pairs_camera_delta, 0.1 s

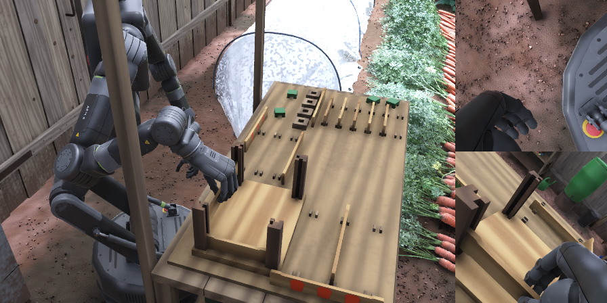R -16 99 1099, 4 82 57, 99 6 -16, 3, tips 16 38 124, 22 57 126, 4 55 125, -13 51 121, -27 52 110. L -205 98 2061, -64 67 39, -76 -49 -42, 42, tips 15 -18 125, 21 -75 125, 4 -75 125, -12 -76 122, -27 -78 109. Base. Camera 1672, -1 -82 -57

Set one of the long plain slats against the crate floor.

R: position x=+0 y=+23 z=+16 rotation rx=-0.1 ry=+0.1 rz=-0.1 grip=-3 thumb thumb_x=+0 thumb_y=+15 thumb_z=-5 index index_x=-1 index_y=-10 index_z=-4 middle middle_x=+1 middle_y=-2 middle_z=-1 ring ring_x=+0 ring_y=-3 ring_z=-1 little little_x=+0 little_y=+0 little_z=+0 | L: position x=+0 y=+0 z=+0 grip=-1 thumb thumb_x=+0 thumb_y=+0 thumb_z=-1 index index_x=+0 index_y=+0 index_z=+0 middle middle_x=+0 middle_y=+0 middle_z=+0 ring ring_x=+0 ring_y=+0 ring_z=+0 little little_x=+0 little_y=+0 little_z=+0 | base forward=+0 left=+0 turn_left=+0.0
